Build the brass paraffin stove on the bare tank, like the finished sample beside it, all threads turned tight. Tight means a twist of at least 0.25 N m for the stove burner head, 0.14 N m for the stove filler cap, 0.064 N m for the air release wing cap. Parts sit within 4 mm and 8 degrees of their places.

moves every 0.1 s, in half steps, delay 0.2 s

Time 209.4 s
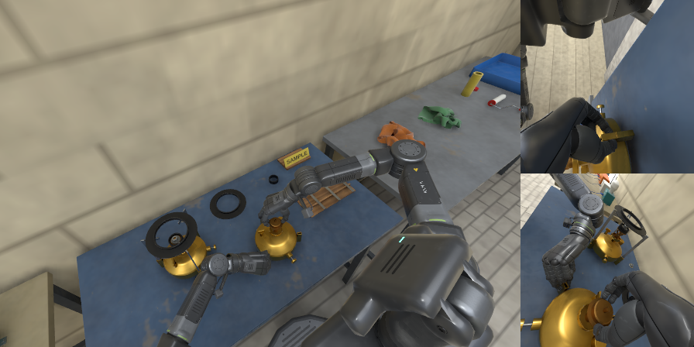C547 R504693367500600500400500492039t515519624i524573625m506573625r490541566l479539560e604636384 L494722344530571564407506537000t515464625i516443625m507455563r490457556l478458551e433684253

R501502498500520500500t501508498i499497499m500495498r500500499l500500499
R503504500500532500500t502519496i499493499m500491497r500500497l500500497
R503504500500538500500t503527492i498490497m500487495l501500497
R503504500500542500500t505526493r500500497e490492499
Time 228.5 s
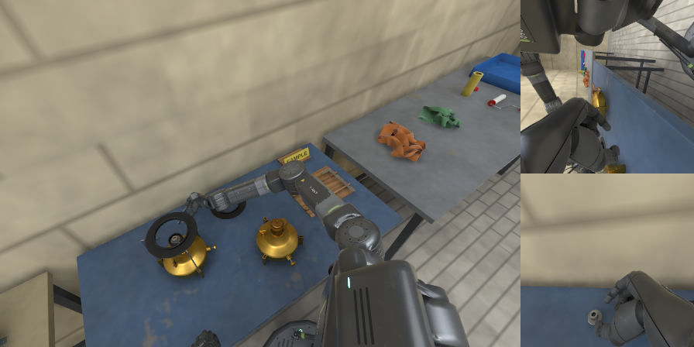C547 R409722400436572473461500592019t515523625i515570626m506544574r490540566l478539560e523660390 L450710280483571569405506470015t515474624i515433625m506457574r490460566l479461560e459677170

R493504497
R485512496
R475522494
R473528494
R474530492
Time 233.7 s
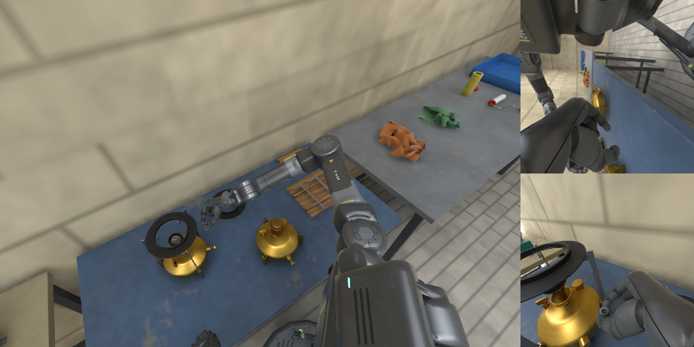C547 R438703372458572445420500560005t515533625i515560626m507545563r490542556l478541551e550641399 L450710280483570569405506470015t515474624i515433625m506457574r490460566l479461560e459677170

B487489471
B480484456
B474480444
B470477434
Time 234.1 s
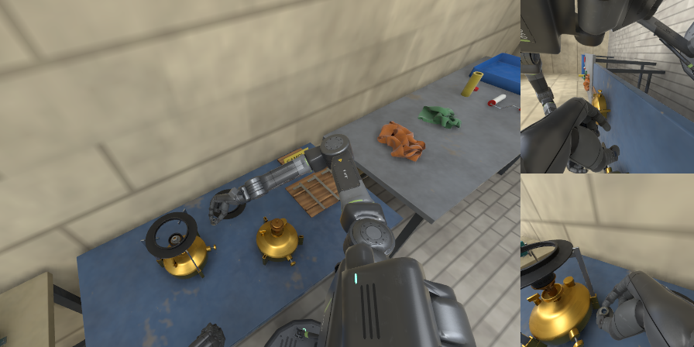C547 R448703379455572447424500565005t515533625i515560626m507545563r490542556l478541551e558641400 L455710286487570570403507475015t515474624i515433625m506457574r490460566l479461560e458677174

L502498499 B467476429
B466475427
B466476428
B468477432
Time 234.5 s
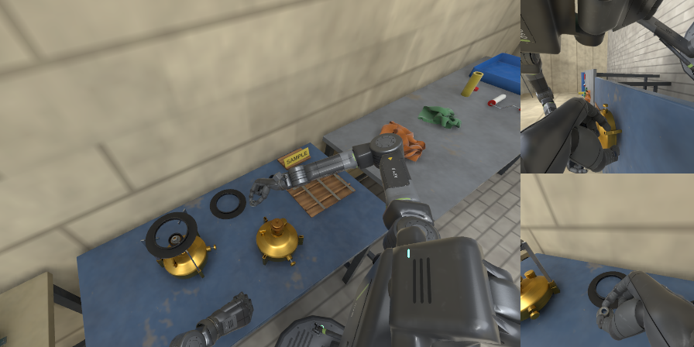C547 R489703399445572457438500578005t515533625i515560626m507545563r490542556l478541551e598641398 L477710307501571571400506495015t515474624i515433625m506457574r490460566l479461560e458677195

B472479439
R498498497 B478483450
B484488464
Rt499508498r500501500 B490492478
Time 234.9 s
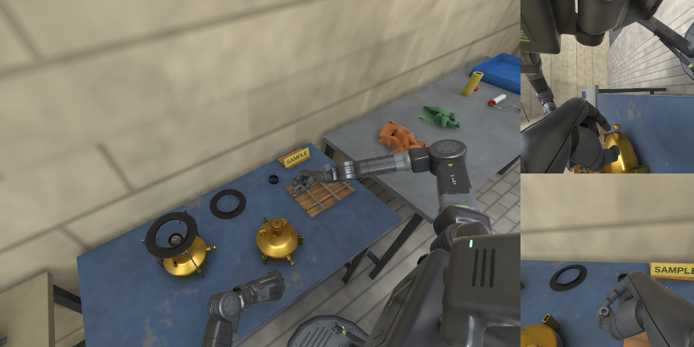C547 R532703411438572468454500589005t515533625i515560626m507545563r490542556l478541551e640641388 L503710322514571569401506514015t515474624i515433625m506457574r490460566l479461560e462677217

hold
hold
hold
hold
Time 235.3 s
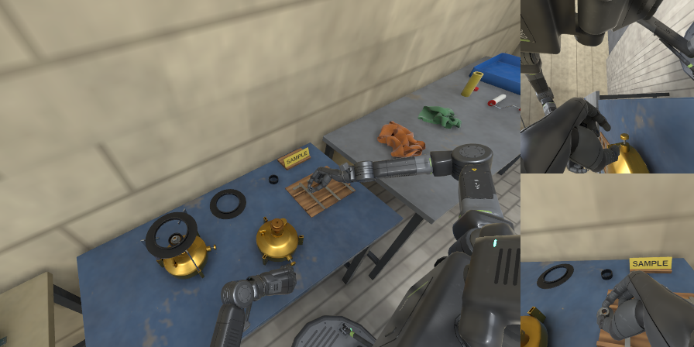C547 R544703412436572472459500591004t514533625i516559626m507545563r490543556l478541551e655641382 L510710326518571569402506519015t515474624i515433625m506457574r490460566l479461560e465677225

hold
R494488489500496500500
R483474478500494500500t502509497
R465454459500488500500
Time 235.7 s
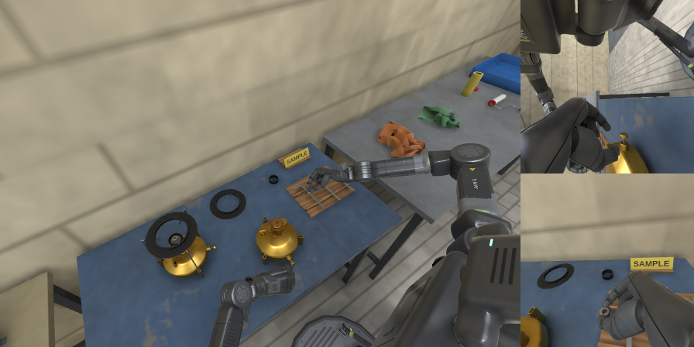C547 R543703412437572472459500591004t514533625i516559626m507545563r490543556l478541551e654641383 L510710326518571569402506519015t515474624i515433625m506457574r490460566l479461560e464677225

R454442445500482500500
R444434435500478500500
R440436427500476500500
R435444424500476500500e454466516
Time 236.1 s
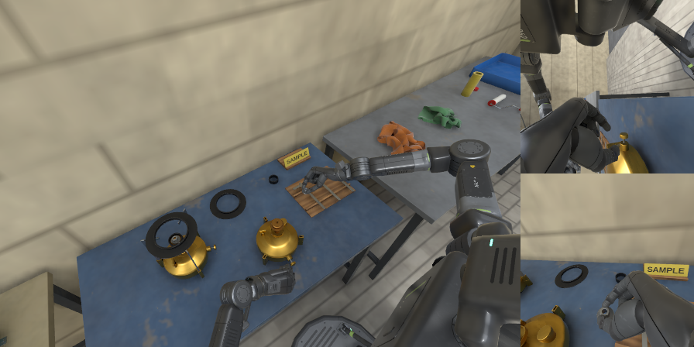C547 R536693403440572465450500587004t514533624i516559626m507545563r490543556l478541551e652638384 L510710326518571569402506519015t515474624i515433625m506457574r490460566l479461560e464677225

R431456419500474500500
R429472416500474500500
R429488413500472500500
R432502416500474500500
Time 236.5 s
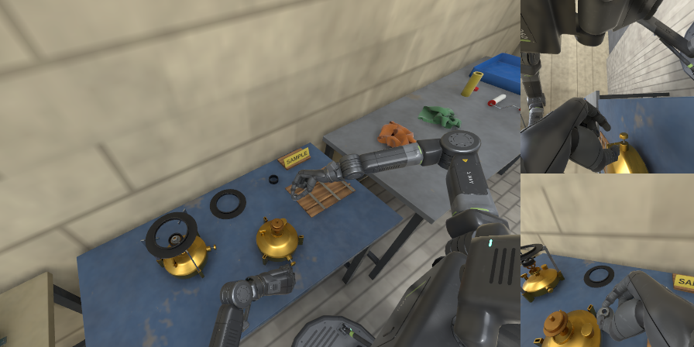C547 R521682385448572454434500575004t514533624i516559626m507545563r490543556l478541551e639631388 L510710326518571569402506519015t515474624i515433625m506457574r490460566l479461560e464677225

R436512426500476500500e422492511
R451514442498482501500
R467510462500488500500
R487504480500494500500
